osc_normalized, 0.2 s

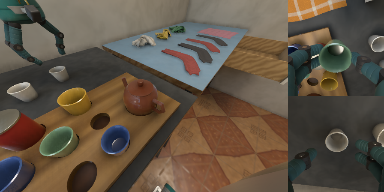R 612 -68 904, 12 4 -99, -27 96 0, 61, tips 0 -40 145, 12 38 146, -12 39 146. L 460 98 961, 1 0 -100, 96 -27 1, 41, tips 0 30 145, 12 -28 146, -12 -29 147. Base. Head -46 46. Camera 164 -58 1035, 49 -50 -72, -72 -70 0

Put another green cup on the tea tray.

[0.000, 0.000, 0.000, 0.000, 0.000, 0.000, 0.03, 0.000, 0.000, 0.000, 0.000, 0.000, 0.000, 0.000, 0.000, 0.000, -0.246, -0.058, -0.001, 0.008, 0.004, -0.160, 0.58, 0.000, 0.000, 0.000, 0.000, 0.000, 0.000, 0.000, 0.000, 0.000, 0.000, 0.000, 0.000, 0.000, 0.000]
